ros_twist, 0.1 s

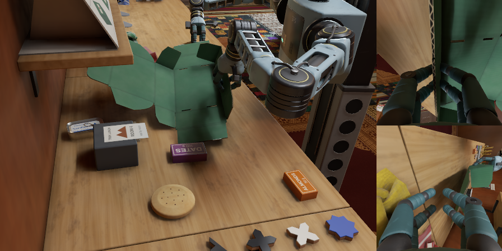R 398 -314 893, -4 82 -58, -2 58 82, 12, tips 19 -14 131, 19 14 131, -19 15 131, -19 -14 131. L 332 76 894, 12 -35 -93, 99 6 11, 0, tips 19 6 130, 19 -7 130, -19 -7 131, -19 6 130. Base. Camera 486 1124 1396, -3 -85 -53, -100 2 3

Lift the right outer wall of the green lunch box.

right_twist: {linear: {x: -0.002, y: 0.093, z: -0.052}, angular: {x: 0.00, y: 0.00, z: 0.00}}
right_gripper: {position: 0.012}
right_thumb: {thumb_x: 0.000, thumb_y: 0.000, thumb_z: 0.000}
right_index: {index_x: 0.000, index_y: 0.000, index_z: 0.000}
right_middle: {middle_x: 0.000, middle_y: 0.000, middle_z: 0.000}
right_ring: {ring_x: 0.000, ring_y: 0.000, ring_z: 0.000}
left_twist: {linear: {x: 0.000, y: 0.000, z: 0.000}, angular: {x: 0.00, y: 0.00, z: 0.00}}
left_gripper: {position: 0.000}
left_thumb: {thumb_x: 0.000, thumb_y: 0.000, thumb_z: 0.000}
left_index: {index_x: 0.000, index_y: 0.000, index_z: 0.000}
left_middle: {middle_x: 0.000, middle_y: 0.000, middle_z: 0.000}
left_ring: {ring_x: 0.000, ring_y: 0.000, ring_z: 0.000}
cmd_vel: {linear: {x: 0.000, y: 0.000}, angular: {z: 0.00}}
